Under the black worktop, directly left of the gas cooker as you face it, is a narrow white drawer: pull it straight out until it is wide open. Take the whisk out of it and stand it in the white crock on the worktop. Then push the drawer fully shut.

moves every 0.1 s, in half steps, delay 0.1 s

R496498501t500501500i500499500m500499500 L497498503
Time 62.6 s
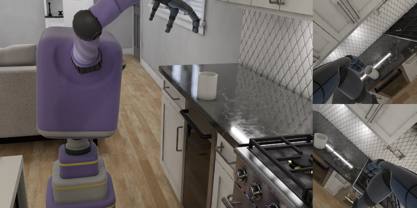C520 R523545570500600500597500524083t517489604i526592607m507592607e447537527 L507546669500600500403500477083t517511604i526408607m507408607e456523732

R501508502499500498500t500511501i500488500m500488500
R507526502501500496500
R517550501504500491500t500513501i500489500m500489500
R529572500504498486500t500506500i500496500m500496500
R537586500505494482500t500505500i500495500m500495500
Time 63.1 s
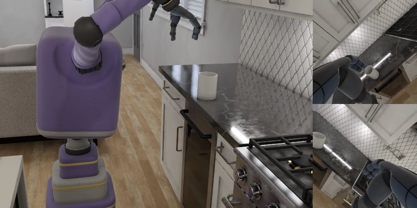C520 R527554570505600501597495524062t517502606i526579607m507579607e448542525 L507546669500600500403500477083t517511604i526408607m507408607e456523732

R540592501507492481500t500504500i500497500m500499500
R535582500507492481500t500512500i500491500m500495500
R527566501506494484500t500505500i500497500m500499500
R522556504504494486500t500498500i500499500m500499500
R525562507504492484500e539632514
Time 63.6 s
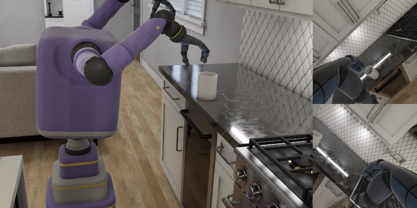C520 R537575570520598508593478529048t517511606i526574607m507574607e456571518 L507546669500600500403500477083t517511604i526408607m507408607e456523732

R529578506505490480500e519636524
R530594504506492477500e499644532
R526598503507492475500e480640541
R523600506509492473500e463626544 L496498501
R519600509508496471500
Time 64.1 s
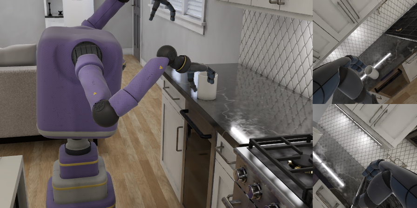C520 R547602572541590518583456534053t517506606i526575607m507575607e457616528 L507546669500600500403500477083t517511604i526408607m507408607e456522732

R518602512508498471500
R515602515508500471500
R513604517508502471500
R512602520508502471500
R510598522509504473500
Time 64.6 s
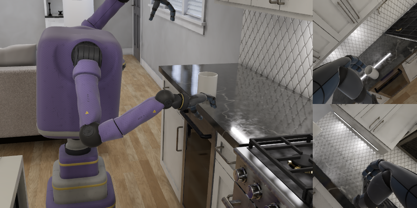C520 R552627576561576524569435530053t517506606i526575607m507575607e445635540 L507546669500600500403500477083t517511604i526408607m507408607e456523732

R510588522509506474500
R510582520508506477500
R509574518507506481500
R508566514508508485500e532454451
R506560513508508485500e535474477
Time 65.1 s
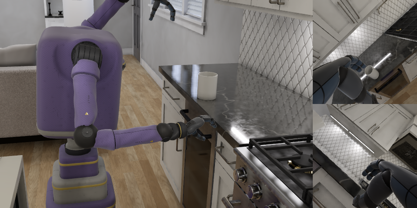C520 R556650582576560526556420522053t517506606i526575607m507575607e439637541 L507546669500600500403500477083t517511604i526408607m507408607e456523732

R505568517507508481500e534508515
R508580527509510479500
R506574529507510481500
R503554526504508484500
R501530516502506491500
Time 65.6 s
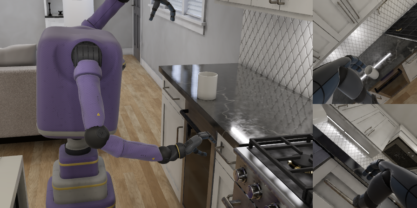C520 R558670588587545523543411511053t517506606i526575607m507575607e448640546 L507546669500600500403500477083t517511604i526408607m507408607e456523732

R500510506
hold
R498496501
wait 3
R496494501
hold
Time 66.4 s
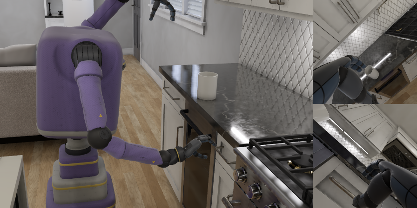C520 R559673589588543521541409510053t517506606i526575607m507575607e450642550 L507546669500600500403500477083t517511604i526408607m507408607e456522732

R496494501
hold
hold
R508502506t500505500i500495500m500495500
R518510512
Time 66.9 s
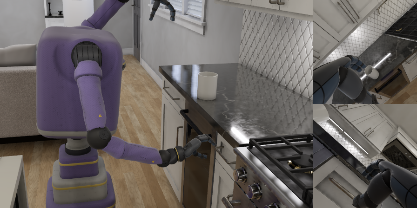C520 R558672589588543521541410510053t517506606i526575607m507575607e450642550 L507546669500600500403500477083t517511604i526408607m507408607e456522732

R532520518499500498500i500495500m500495500
R541526520t500504500i500495500m500495500
R547526520t500504500i500495500m500495500
R546522516500502500500t500504500i500495500m500495500
R539516512t500504500i500494500m500494500
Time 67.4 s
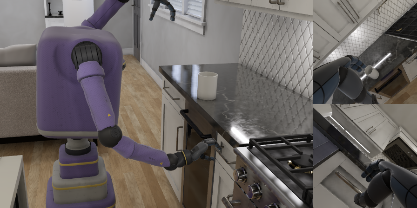C520 R568678593588542521541409510040t517512606i526567607m507567607e460644558 L507546669500600500403500477083t517511604i526408607m507408607e456522732

R527510509t500504500i500494500m500494500
R514504504t500504500i500494500m500494500
Rt500504500i500494500m500494500
Rt500504500i500494500m500494500
Rt500505500i500494500m500494500
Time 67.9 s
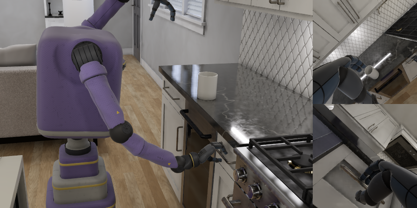C520 R575682595588542521541409510024t517518606i526557607m507557607e468643565 L507546669500600500403500477083t517511604i526408607m507408607e456522732

Rt500505500i500494500m500494500
Rt500505500i500494500m500494500
Rt500505500i500494500m500494500
Rt500505500i500494500m500494500
Rt500505500i500496500m500499500
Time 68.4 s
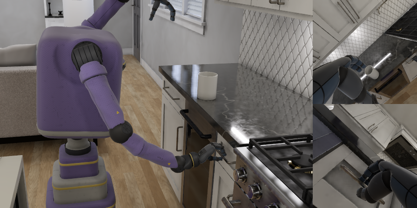C520 R575682595588542521541409510010t517524606i526550607m507550607e468643565 L507546669500600500403500477083t517511604i526408607m507408607e456522732

Rt500506500i500500499m500500499
Rt500502500i500497499m500497499
Rt501512496i500488495m500492497
Rt502522490i500481490m500487495
Rt503530485i500477486m500486493
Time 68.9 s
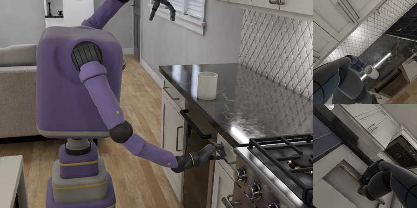C520 R575682595588542521541409510001t517530605i526546607m507546607e468643565 L508546669500600500403500477083t517511604i526408607m507408607e456522732

hold
Rm500487493
R489492499m500489495
R476490496
R459490493
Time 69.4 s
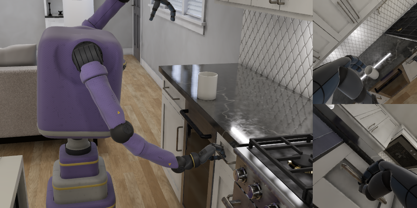C520 R575682595588542521541409510000t517533604i526543606m507543606e468643566 L508546669500600500403500477083t517511604i526408607m507408607e456522732

R436492487
R416492484
R399492481
R390490479
R388490480
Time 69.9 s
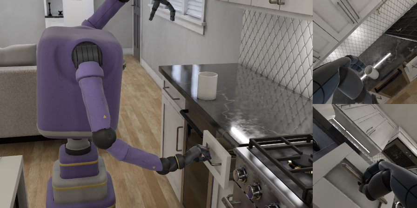C520 R553683590588543520541410510000t517533604i526542606m507542606e448645553 L507546668500600500403500477083t517511604i526408607m507408607e456522732

R388490480501498498500t504526487i500481488m500490495
R388490480
R386490481
R386490481
R386490481
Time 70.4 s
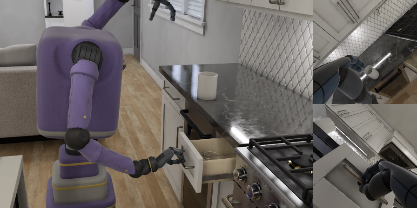C520 R525683583588542521541409510000t517533604i526541606m507541606e426639543 L508546668500600500403500477083t517511604i526408607m507408607e456522732

R387490482
R387490482
R384490481
R384490481
R385490483
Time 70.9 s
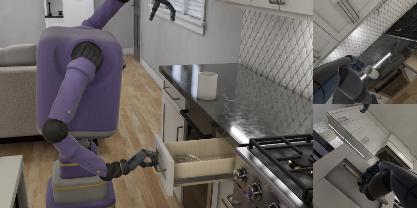C520 R500683576588542520541409510000t517533604i526541605m507541606e413631538 L508546668500600500403500477083t517511604i526408607m507408607e456522732

R387490482
R396490484502498499500
R409490487
R429490491
R449490496
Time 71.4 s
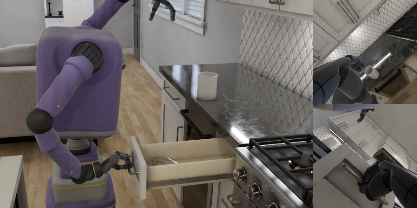C520 R473683570588543521541409510000t516533604i526540605m507540605e400620535 L507546668500600500403500477083t517511604i526408607m507408607e456523732

R471490502
hold
R493490506
hold
Rt503521491i500488492m500494497
R491490505t501507498i500496498m500498499
R489488505t500499500i500501500m500501500
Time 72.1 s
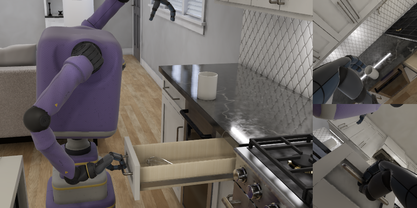C520 R471683569588542521541409510000t516532604i526540605m507540605e398619535 L508546668500600500403500477083t517511604i526408607m507408607e456523732

Rt500497500i500503500m500503500
Rt501497500i500505500m500505500
R494494502t501485500i500522500m500522501
R492496500t501481499i500521500m500523500
R478492496i500517500m500517500
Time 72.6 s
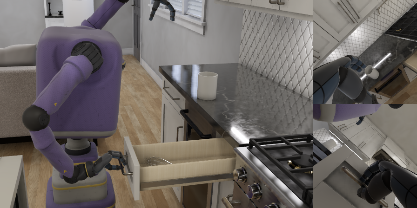C520 R469682570588542521541409510017t516521605i526554607m507554607e398619535 L507546669500600500403500477083t517511604i526408607m507408607e456523732

R462484496t500497500
R448458507501494502500t500504501
R447436517499490504500
R463434525499490504500e499434467
R485440527501492502500e532452460
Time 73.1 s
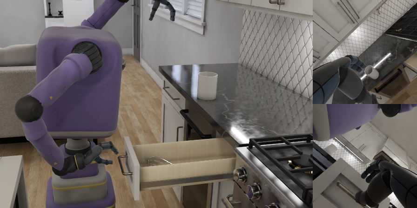C520 R458670572586545526543410512034t517515606i526565606m507565606e394606530 L507546669500600500403500477083t517511604i526408607m507408607e456523732

R495442526502492501500e578460444
R501436531501492502500e613462438
R511424538497492503500e630458444
R531420549495492504500e628466461
R554430557497494503500e612480478
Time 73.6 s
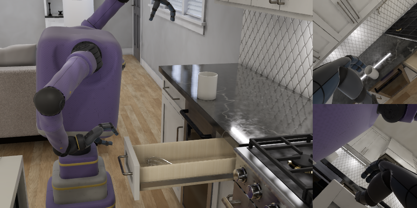C520 R459654580583547531544412516034t517516606i526565606m507565606e416597518 L507546668500600500403500477083t517511604i526408607m507408607e456523732

R574450556496496501500e583496493
R586468546496498501500
R597482535497500505500
R604490522497504511500
R605494510498510515500
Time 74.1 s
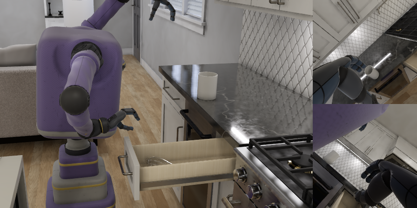C520 R485645593579553531549415519034t517516606i526565606m507565606e439594516 L507546669500600500403500477083t517511604i526408607m507408607e456523732

R606498499501514518500
R607502488502520522500
R607506480501528527500
R603508475501540527500
R602506471501550525500
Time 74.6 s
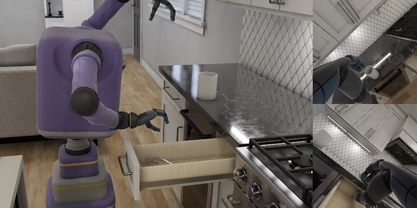C520 R514646589571568515569427505034t517516606i526565606m507565606e442600518 L507546669500600500403500477083t517511604i526408607m507408607e456523732

R602498471505556524500e486632554
R601490475512560520500e503654584
R598484478518560520500e532652612
R592484480522558525500e570616615
R583480478525556528500e597572607
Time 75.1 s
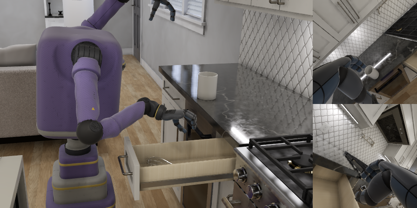C520 R541644582556582491573446458034t517516606i526565606m507565606e448635540 L507546669500600500403500477083t517511604i526408607m507408607e456523732

R573474471524556526500e599550613
R565476467523558521500e593542629
R559484473520562517500e591528643
R548500486515564515500e584510647
R531520506510564514500e568494643
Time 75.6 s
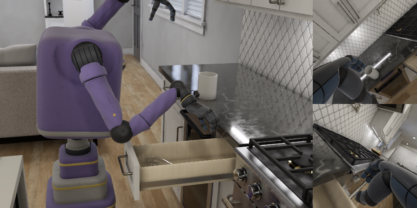C520 R559641576530594485546472416034t517516606i526565606m507565606e473644575 L507546669500600500403500477083t517511604i526408607m507408607e456523732

R504542515507564517500e549486613
R475558515503564518500
R453570511499560519500
R443578510499554517500
R439580511499546517500
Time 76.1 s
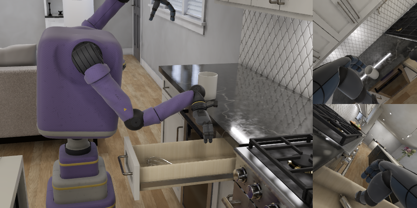C520 R552659579503598480497480402034t517516606i526565606m507565606e479643596 L507546669500600500403500477083t517511604i526408607m507408607e456523732

R435578514497540518500
R440568515498534513500
R451550512498524509500
R469528507498514507500
R485510504
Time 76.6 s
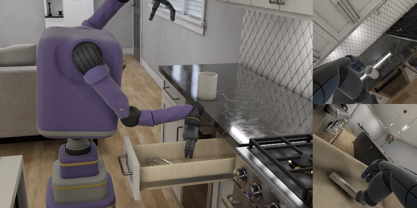C520 R538675582486597479474476406034t517516606i526565606m507565606e474644608 L507546669500600500403500477083t517511604i526408607m507408607e456523732

R496498501500502500500
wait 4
R498498499
hold
hold
hold
R500510494498498501500
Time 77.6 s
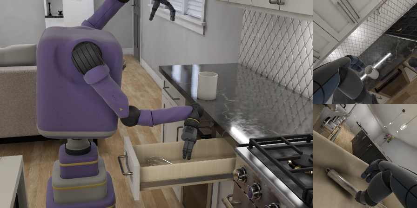C520 R538675582486597479473476407034t517516606i526565606m507565606e474644608 L507546669500600500403500477083t517511604i526408607m507408607e456523732

R502524487494498502500e509498481
R502540485495498504500e510498470
R501550487497498503500e509498474
R498548494
R500534500
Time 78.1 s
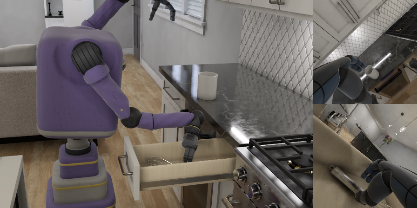C520 R539685579484596476475472407034t517516606i526565606m507565606e475644603 L507546669500600500403500477083t517511604i526408607m507408607e456523732

R499516504507500496500
R500502508517500493500
R501498510521500494500
R501496510523500493500e496504493
R499498511523498493500e493504491
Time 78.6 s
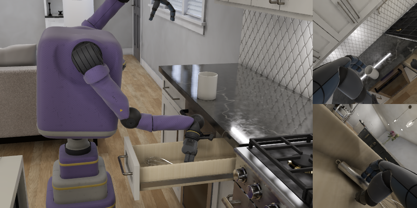C520 R539689581487598485474482405034t517516606i526565606m507565606e475644604 L507546669500600500403500477083t517511604i526408607m507408607e456523732

R500498508519500495500e495502495
R500496506512500497500
hold
hold
hold
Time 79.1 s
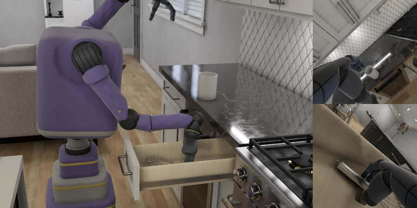C520 R540689583491600499475497403034t517516606i526565606m507565606e473646602 L507546669500600500403500477083t517511604i526408607m507408607e456523732

hold
R499498498t500504500i500497501m500497501
R499498496t500505500i500496501m500496501
R499498496t500505500i500495500m500495500
Rt500505500i500494500m500494500
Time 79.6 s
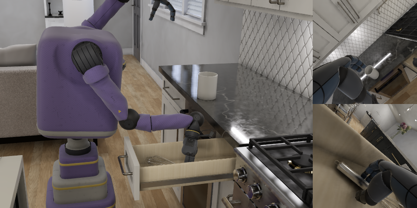C520 R540689583491600499474497403029t517518606i526563607m507563607e473645602 L507546669500600500403500477083t517511604i526408607m507408607e456522732

Rt500504500i500494500m500494500
Rt500504500i500494500m500494500
Rt500504500i500494500m500494500
Rt500499500i500494500m500499500
Rt500505499i500497499m500498499
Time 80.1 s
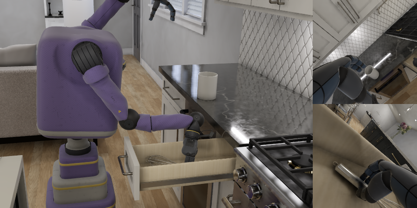C520 R540689583491600499474497403017t517523606i526556607m507556607e473645602 L507546669500600500403500477083t517511604i526408607m507408607e456522732

Rt501515496i500491496m500495498
Rt502524491i500486493m500492496
Rt503526490i500484492m500491496
Ri500483492m500490496
hold
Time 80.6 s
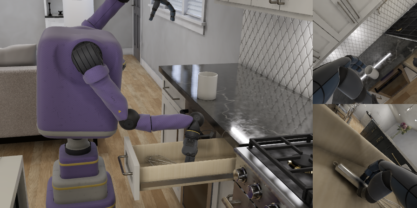C520 R540689583491600499475497403014t517525605i526554607m507554607e473645602 L507546669500600500403500477083t517511604i526408607m507408607e456523732

hold
R501476502500498500500
R507452504502494499500
R518424505502488499500
R525404501503484497500
R529394492502480493500
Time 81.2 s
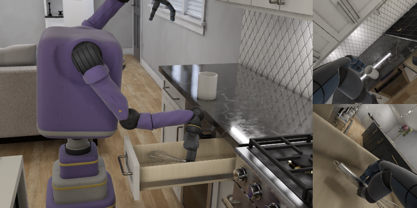C520 R542680583491600499479497402014t517525605i526554607m507554607e474645602 L507546669500600500403500477083t517511604i526408607m507408607e456522732

R529396479499480490500
R529400463496482487500e526484490
R529406450496486485500
R529410440492488479500
R529416440491490476500
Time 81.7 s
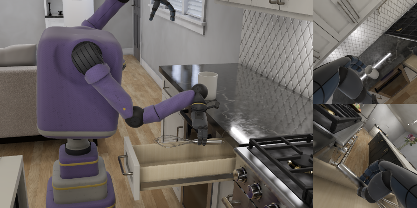C520 R552651574503600497496497400014t517525605i526554607m507554607e482640597 L507546669500600500403500477083t517511604i526408607m507408607e456523732

R528424459496492470500
R532432489500492465500
R533446528509492464500
R532460560515492466500
R531466579515490466500e501496539
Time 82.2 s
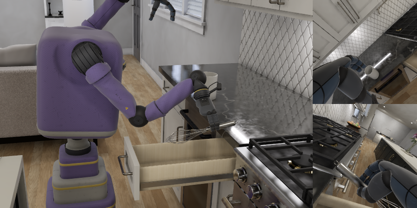C520 R560635569530595498502497400014t517525605i526554607m507554607e484638596 L507546669500600500403500477083t517511604i526408607m507408607e456523732

R531464585515488466500
R529456585513488465500
R526448584511488466500e499496517
R518442586509488466500e502498506
R512440586507488467500e502498501
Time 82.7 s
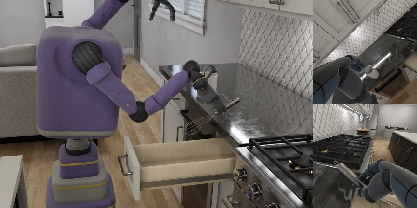C520 R570622594560579516515508401014t517525605i526554607m507554607e483638605 L507546669500600500403500477083t517511604i526408607m507408607e456522732

R507438590507488467500e502496508
R500436587508490469500e507492504
R497438590510490470500e507492510
R494438589508490471500e512488505
R494436589508488471500e512486513
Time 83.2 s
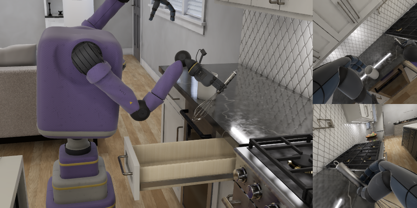C520 R572607616576559527526510404014t517525605i526554607m507554607e484636607 L507546669500600500403500477083t517511604i526408607m507408607e456523732

R495436585506488471500e516482512
R496436587506488471500e518480512
R498434586506490469500e524474505
R498436588506488471500e526470509
R502436587506488471500e523468516
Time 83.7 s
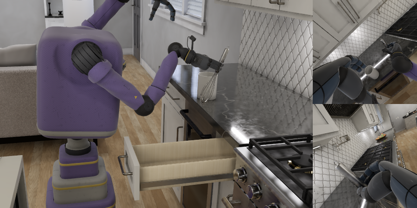C520 R571589640586534538538507408014t517525605i526554607m507554607e489631609 L507546669500600500403500477083t517511604i526408607m507408607e456523732

R504436586508486471500e527462513
R504438586508486469500e525460514
R501442585508484469500t501524491e526460509
R498448586510484468500e522464512
R492462588512482468500e518466512
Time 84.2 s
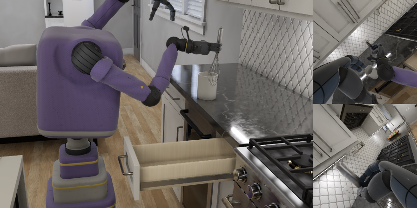C520 R571571667585503552552500415014t517525605i526554607m507554607e497619614 L507546669500600500403500477083t517511604i526408607m507408607e456523732

R483474592514480469500e515468510
R473492593514480475500e515468508
R465508589513480480500e513468511
R468512570510484485500e509474510
R476512546506490492500e505482509
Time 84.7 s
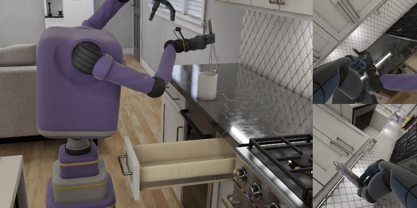C520 R564568692572477565566495425014t517525605i526554607m507554607e500611617 L507546669500600500403500477083t517511604i526408607m507408607e456522732

R486508523503494497500e504490505
hold
hold
hold
hold
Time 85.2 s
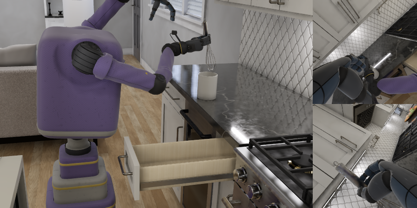C520 R562569696569474567569495427014t517525605i526554607m507554607e501610617 L507546669500600500403500477083t517511604i526408607m507408607e456523732

hold
Re505490496
R498496499e516472489
Re523456485
Re523450485
R499494496e520450488
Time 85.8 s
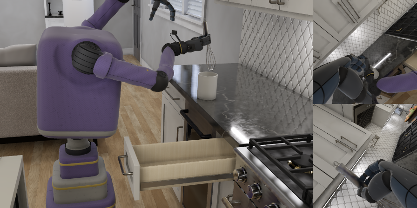C520 R562569697569474567569495428014t517525605i526554607m507554607e504605615 L507546669500600500403500477083t517511604i526408607m507408607e456523732

Re518450491
Re515448494
Re512450497
hold
R498496499
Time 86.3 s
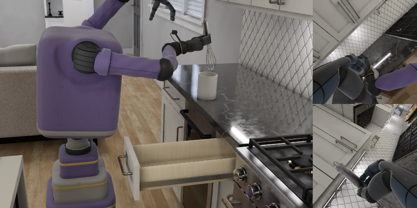C520 R562569696569474568569495428014t517525605i526554607m507554607e508590612 L507546669500600500403500477083t517511604i526408607m507408607e456522732

Re501496504
hold
hold
R487506498502500501500
R476518496e494538500
